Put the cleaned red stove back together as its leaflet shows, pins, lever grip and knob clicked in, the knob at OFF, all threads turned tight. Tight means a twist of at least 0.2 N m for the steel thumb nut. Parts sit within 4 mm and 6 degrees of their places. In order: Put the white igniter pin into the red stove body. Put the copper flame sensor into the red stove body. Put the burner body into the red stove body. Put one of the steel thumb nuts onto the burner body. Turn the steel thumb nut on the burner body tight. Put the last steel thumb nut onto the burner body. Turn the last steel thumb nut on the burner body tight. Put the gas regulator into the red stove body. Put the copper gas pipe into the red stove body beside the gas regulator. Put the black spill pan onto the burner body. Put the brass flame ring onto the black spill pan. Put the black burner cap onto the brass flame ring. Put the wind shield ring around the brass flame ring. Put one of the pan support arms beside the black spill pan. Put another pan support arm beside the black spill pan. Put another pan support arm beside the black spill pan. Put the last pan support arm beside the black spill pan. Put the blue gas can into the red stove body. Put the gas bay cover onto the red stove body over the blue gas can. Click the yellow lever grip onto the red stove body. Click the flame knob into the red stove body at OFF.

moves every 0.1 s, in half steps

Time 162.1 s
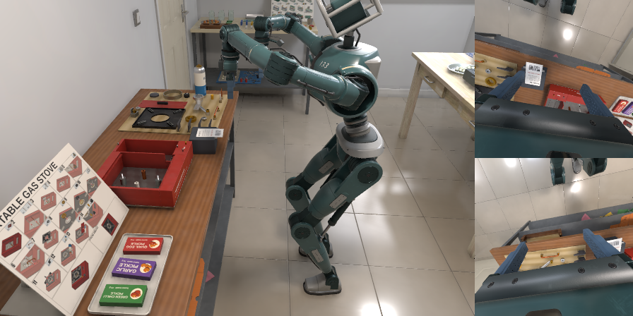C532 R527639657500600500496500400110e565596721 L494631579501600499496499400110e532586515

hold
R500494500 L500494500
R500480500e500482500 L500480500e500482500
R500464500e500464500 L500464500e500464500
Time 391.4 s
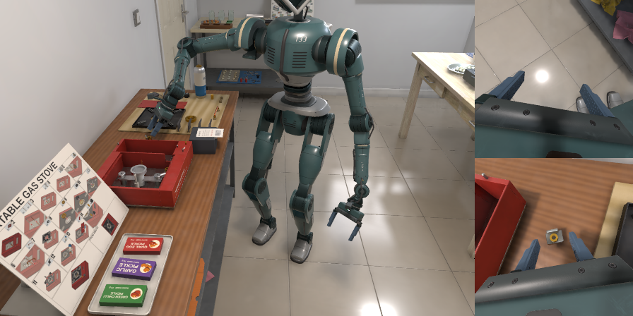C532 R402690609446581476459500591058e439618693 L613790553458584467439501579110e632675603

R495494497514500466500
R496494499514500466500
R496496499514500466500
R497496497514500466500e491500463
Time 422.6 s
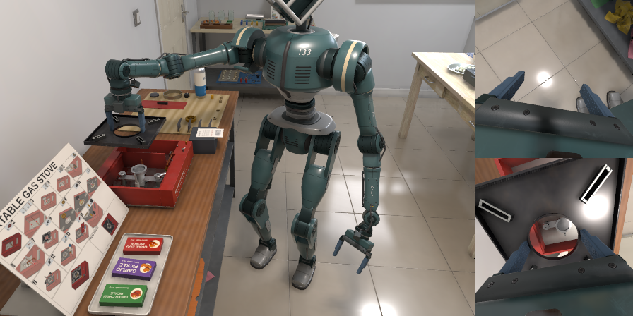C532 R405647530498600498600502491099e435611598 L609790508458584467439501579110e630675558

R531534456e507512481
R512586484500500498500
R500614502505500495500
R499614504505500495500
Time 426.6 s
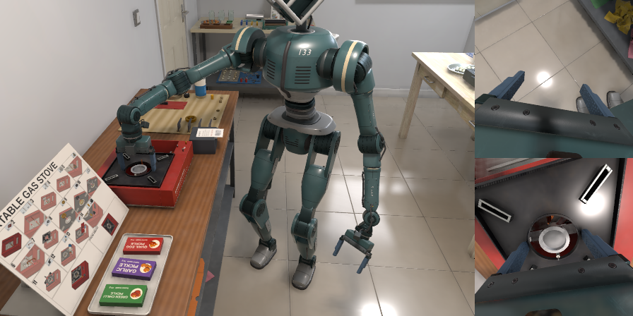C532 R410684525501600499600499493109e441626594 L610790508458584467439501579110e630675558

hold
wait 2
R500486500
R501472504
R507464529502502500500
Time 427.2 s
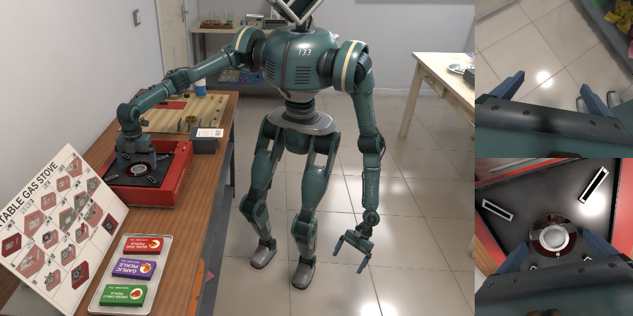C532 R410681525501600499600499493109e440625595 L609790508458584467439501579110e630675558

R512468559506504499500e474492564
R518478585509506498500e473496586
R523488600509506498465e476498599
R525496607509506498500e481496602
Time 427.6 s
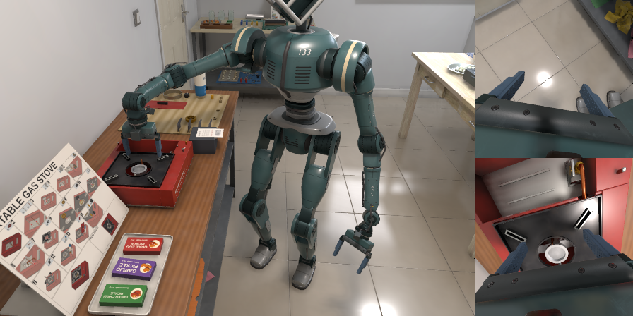C532 R413676541501600504599500489108e435624611 L610790509458584467439501579110e630675558

R523498609509506496500
R523500609511506497500
R525500607511506497500
R525502607509508496500
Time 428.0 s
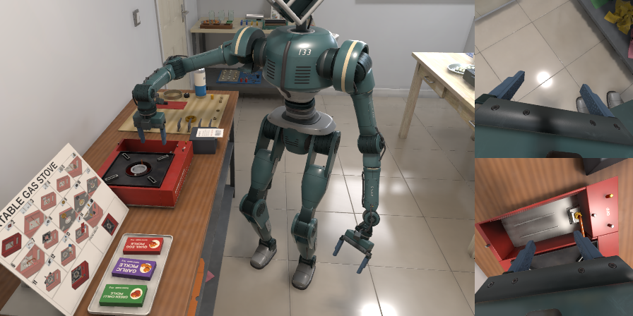C532 R418676563502599510599499485074e433622632 L609790508458584467439501579110e630675558

R525504609509508496500
R523506607511506497500
R523508607511506497500
R523508607509506496500
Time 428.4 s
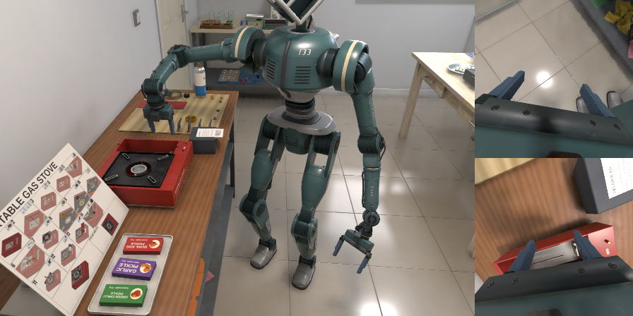C532 R423677586505598517598499480074e435614650 L609790508458584467439501579110e630675558

R525508609509506496500
R525508607511506498500
R524508605511506498500
R524508605509508496500
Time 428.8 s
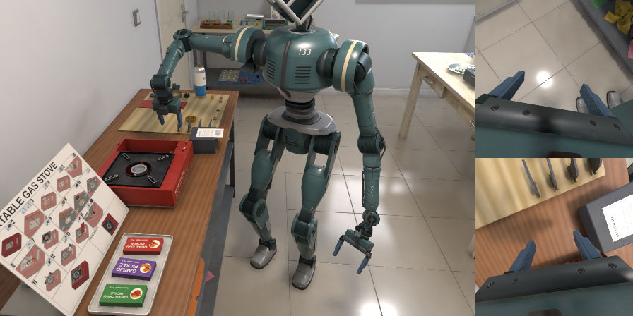C532 R428679609507597524597499475074e441600665 L610790509458584467439501579110e630675558

R523508607509508496500
R523508607509506498500e540438541
R523510607511506498500
R524514605509506498500
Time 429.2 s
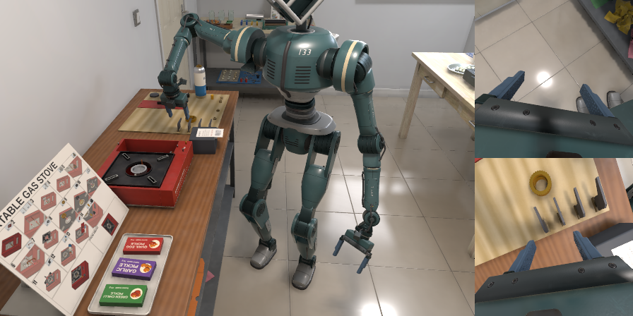C532 R433681631510595529595499470074e449586674 L610790508458584467439501579110e629675558

R524516605509506496500
R522516604511506498500
R522518602511506498500
R520524587509506498500
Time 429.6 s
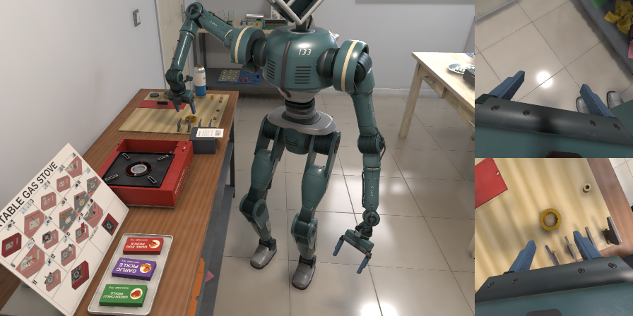C532 R438685653513593536594500466074e455577677 L610790508458584467439501579110e629675558

R514526567
R508518537502502499500
hold
R500500500
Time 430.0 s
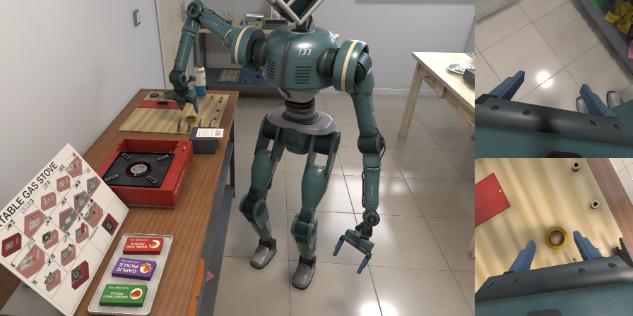C532 R440688662515592537593500464074e456575677 L609790508458584467439501579110e629675558

hold
hold
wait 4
R502528499
R502554499
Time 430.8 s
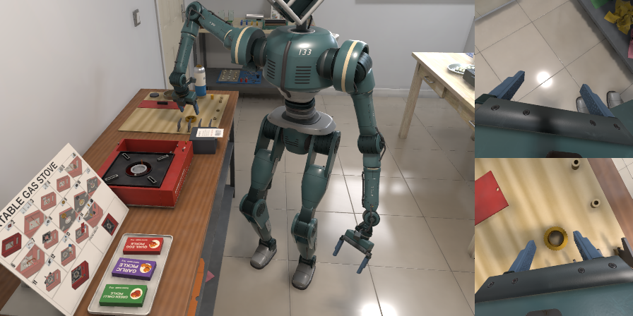C532 R440690662514592537593500464074e455576676 L610790508458584467439501579110e629675558

R500558500500500498500
R500542500
R500522500
hold
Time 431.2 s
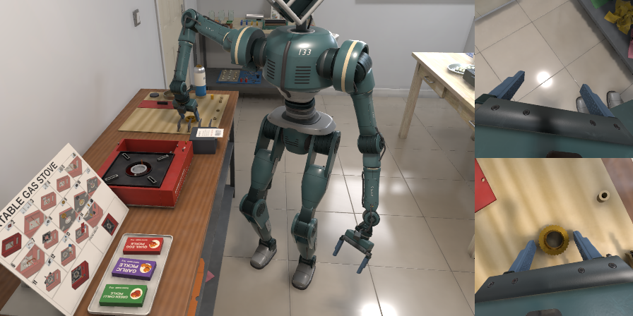C532 R440700662515591538593499464074e450583674 L610790508458584467439501579110e629675558

hold
R500500500500500500460
R500500500500500500460
R500500500500500500460
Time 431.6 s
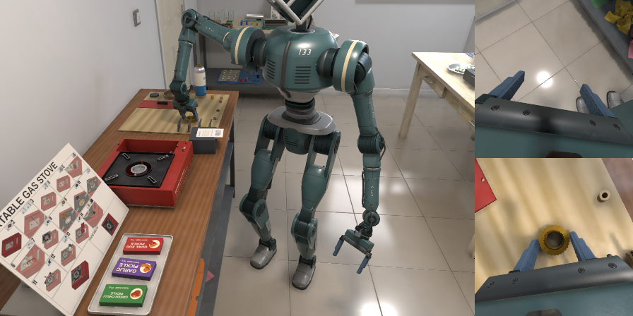C532 R440700662515591538593499464057e450583674 L610790508458584467439501579110e629675558

R500500500500500500460
R500500500500500500460
R500500500500500500490
R500500500500500500490
R500500500500500500490
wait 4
R494468482500496500500
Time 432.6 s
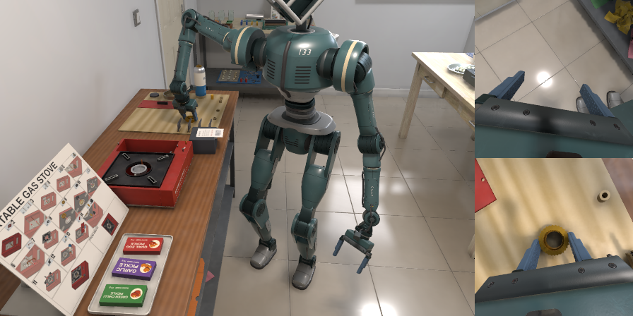C532 R440699662515591538593499464054e450583674 L610790508458584467439501579110e629675558

R486436464500490500500e523476516
R477422441500484500500
R471430425500478500500
R465452409502472500500
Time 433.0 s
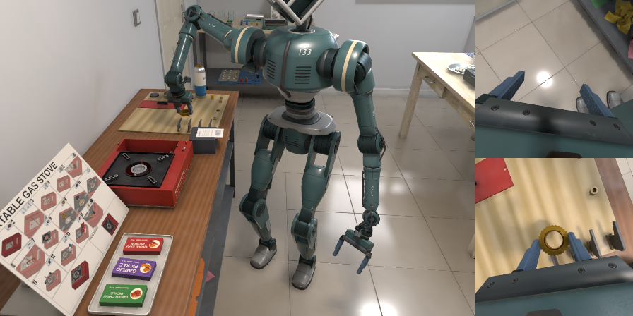C532 R436685651511592539597500474054e453580676 L610790509458584467439501579110e630675558

R463474396500470500500
R462486392500468500500
R462488392500468500500
R463486388500468500500
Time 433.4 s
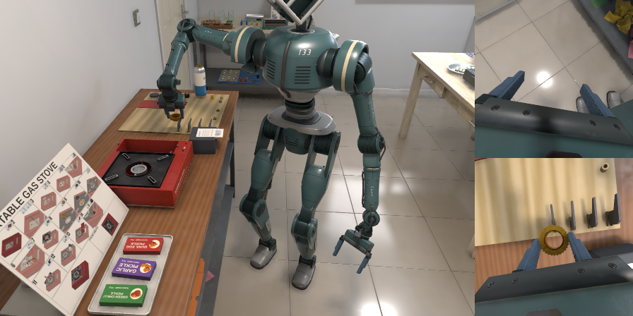C532 R427681626501591541600499500054e445593670 L610790509458584467439501579110e630675558

R465486389500466500500
R467486389500466500500
R469486390500466502500
R472486388500466502500
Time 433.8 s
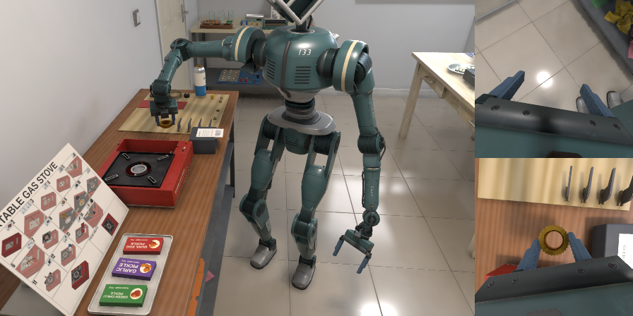C532 R421677603490591539597500524054e437611656 L610790508458584467439501579110e630675558

R474486387500466502500e479562410
R476488387500468500500e482548403
R478488388500470500500e487536400
R480490386500472500500e492522399
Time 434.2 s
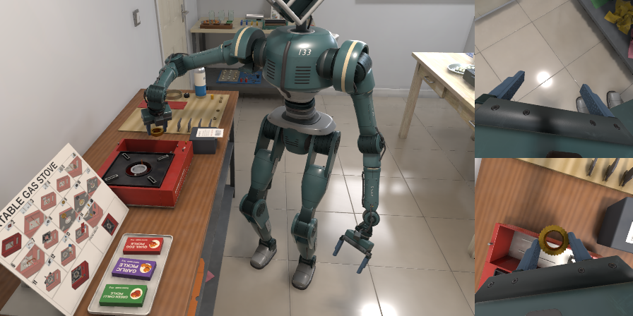C532 R416675578482591536589499546054e433622637 L610790509458584467439501579110e630675558

R481490384500472502500e496508400
R485490385500470502500e501502402
R487490384500470502500
R490490382498470500500
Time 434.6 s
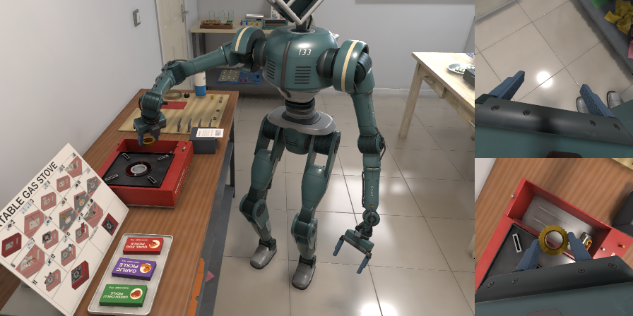C532 R413672554474591532577499563054e434623615 L610790508458584467439501579110e630675558

R492494383498470500500
R493500383498470501500
R496508388500470502500
R498520405500474502500
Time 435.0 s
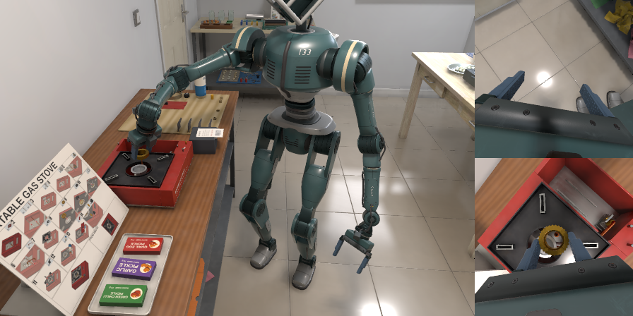C532 R412672533469591526564500577054e440622593 L610790508458584467439501579110e629675558

R499528428498480500500
R499522461498490500500
hold
hold
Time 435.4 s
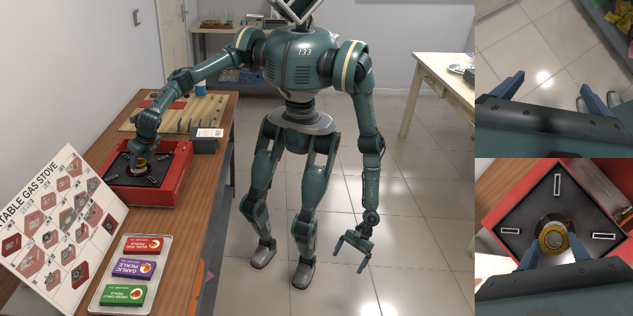C532 R412676523466591523557500582054e445622584 L609790508458584467439501579110e629675558

hold
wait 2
R500502500
hold
hold
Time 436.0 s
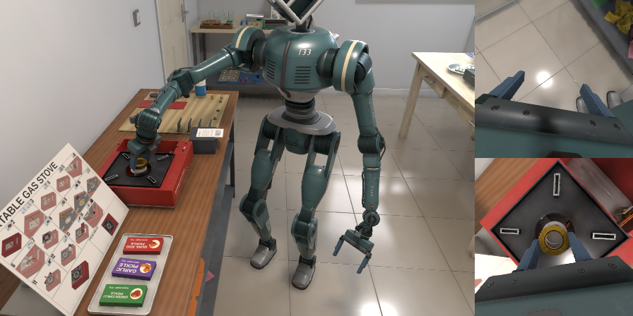C532 R412676523467591523557500582054e445622584 L610790508458584467439501579110e629675558

hold
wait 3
R492510506492500490500
R486520513488498483500
R486518513491500486500
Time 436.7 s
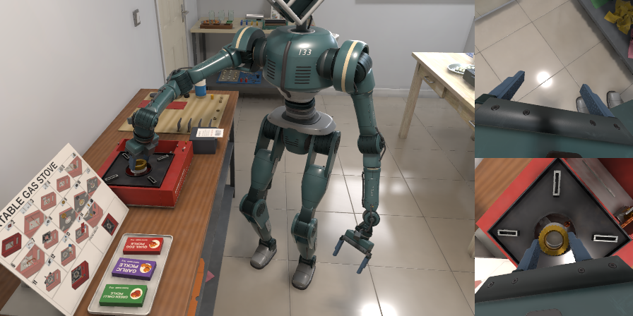C532 R411678524472594519557500582054e443623587 L610790508458584467439501579110e629675558

R497510503
R502506499
R500504498
R496504501
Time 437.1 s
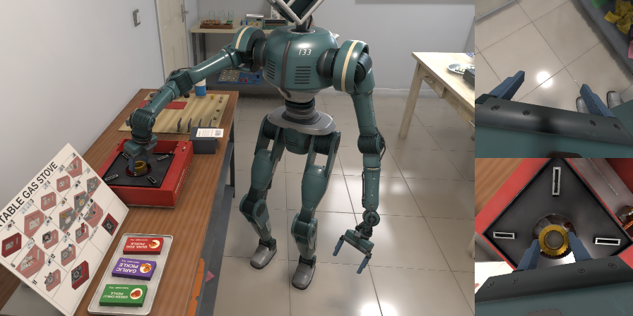C532 R410680525475595518557500582054e443624588 L610790508458584467439501579110e629675558

hold
R498500501500500502500
R498500501503500505500
R500502500506500510500
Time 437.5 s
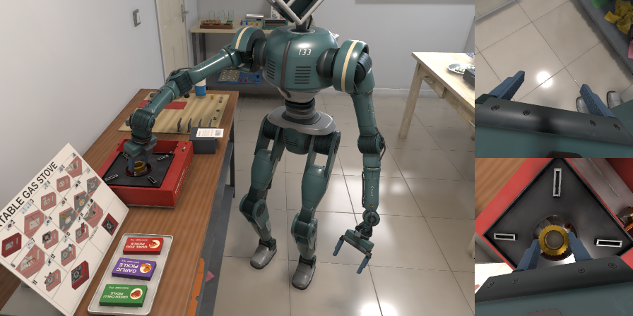C532 R410681525473595518557500582054e443624588 L610790508458584467439501579110e629675558

R502504499509500513500
R502506499508500510500
R500508500505500505500
R500506500
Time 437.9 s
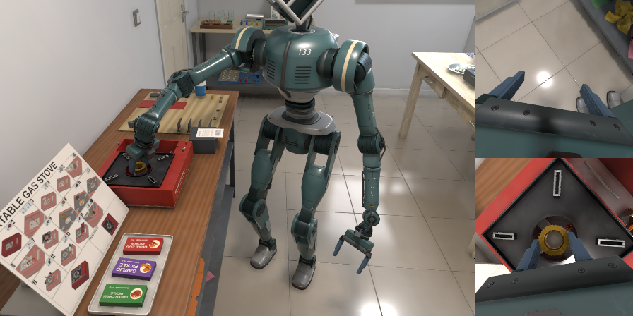C532 R410682525467592523557500582054e445625585 L610790508458584467439501579110e629675558

hold
hold
R500494500
R500486500
R500486500
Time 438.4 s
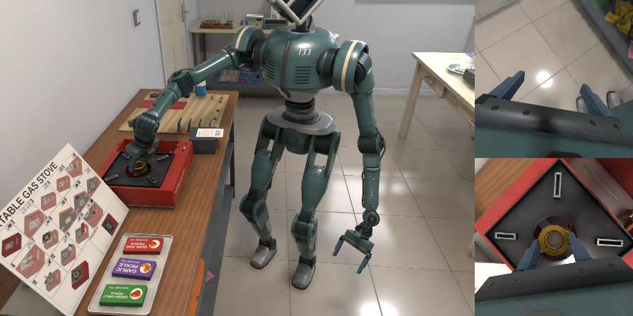C532 R410680524467592523557500582054e445624585 L609790508458584467439501579110e629675558

hold
hold
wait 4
R502500500
R502500500498500500500
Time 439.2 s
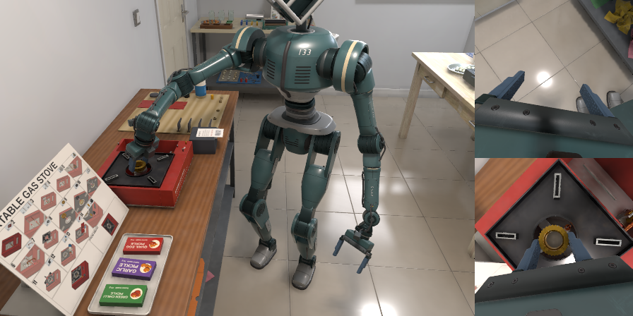C532 R410680525467592523557500582054e445624586 L610790508458584467439501579110e629675558

R502502500
R500506500
R500506500
R500504500
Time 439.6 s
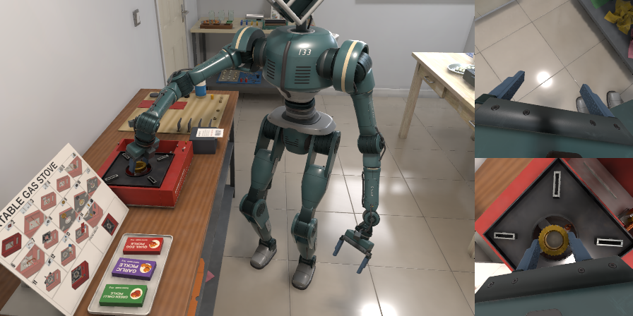C532 R410681525467592522557500582054e444624586 L610790508458584467439501579110e629675558

R498502500
R496502499
R498500501501500502500
R498500501503500505500
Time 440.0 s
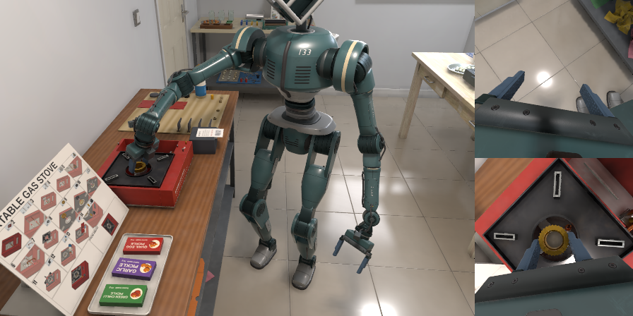C532 R410681525466591523557500582054e445625586 L610790508458584467439501579110e629675558

R500502502506500510500
R500504500509500514500
R500506500507500512500
R500512500505500505500
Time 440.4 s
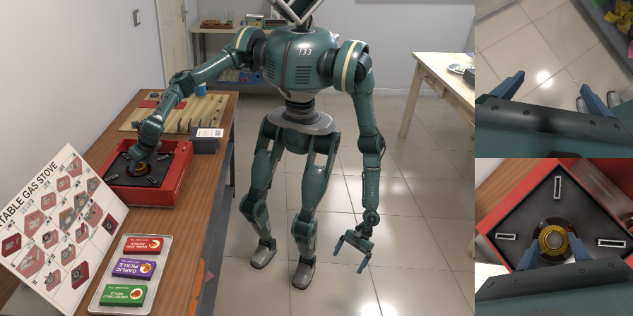C532 R410681525459587527557501582054e446625584 L610790509458584467439501579110e629675558

hold
hold
hold
R502506500
R502502500500500500510
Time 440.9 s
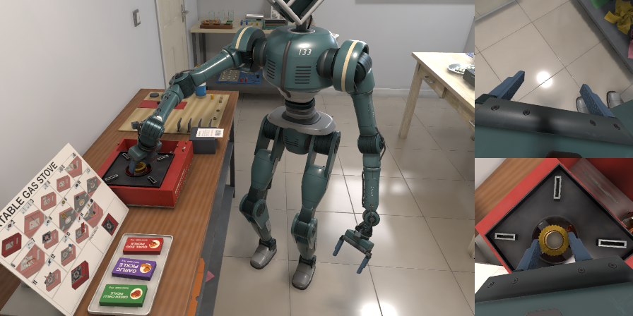C532 R410682525459587528557500582054e446625583 L609790508458584467439501579110e629675558

hold
R500502500
hold
hold
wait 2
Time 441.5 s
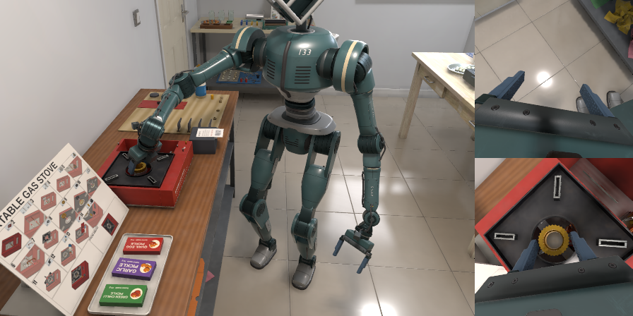C532 R410682525459587528557500582064e446625583 L610790509458584467439501579110e630675558

R500488500
R499478506
R489474530499500498500
R475480560497500495500e457488568
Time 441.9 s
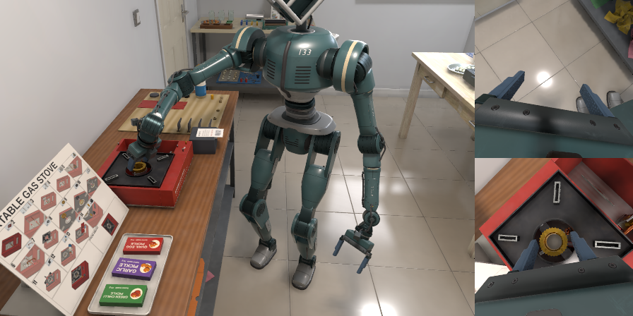C532 R409678527459587527556501583064e444624586 L610790508458584467439501579110e630675558

R463484586496500493500
R457488599496502493508
R456492605496502493500
R456494605496502493500
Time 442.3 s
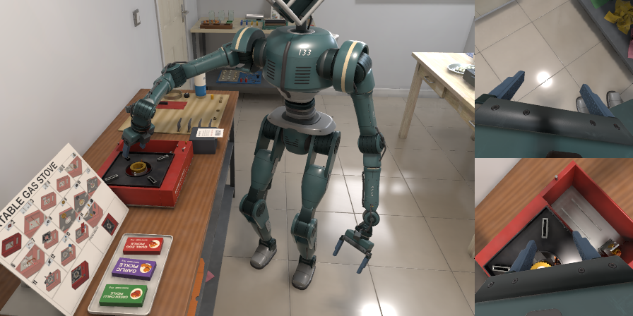C532 R400675546464590524557501582072e435622607 L610790509458584467439501579110e630675559

R456496603496500491500
R456496603494500490500
R456496605494500492500
R456496603496502493500
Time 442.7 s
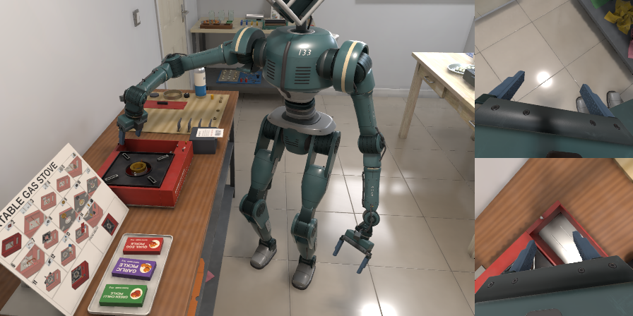C532 R391675568469593520557501582072e432619629 L610790508458584467439501579110e630675559

R462496589498502493500
R470498573497500495500
R483498543
hold
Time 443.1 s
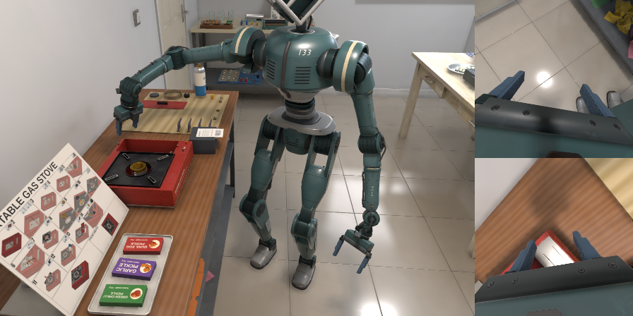C532 R385674583473594519558501582072e433615641 L610790508458584467439501579110e630675559

hold
hold
B499500500
B496498500
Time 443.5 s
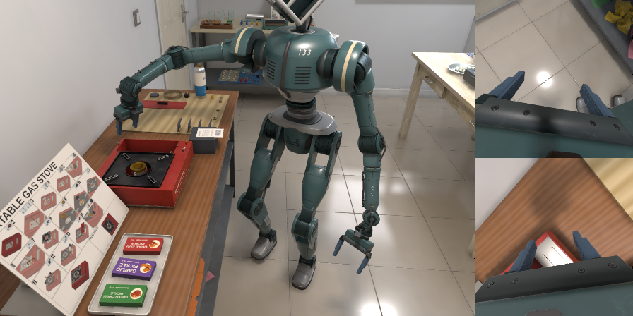C532 R385674584473594518558501582072e433615641 L610790508458584467439501579110e630675559

B489494500
B481490500
R499500504 B473486500
B466483500
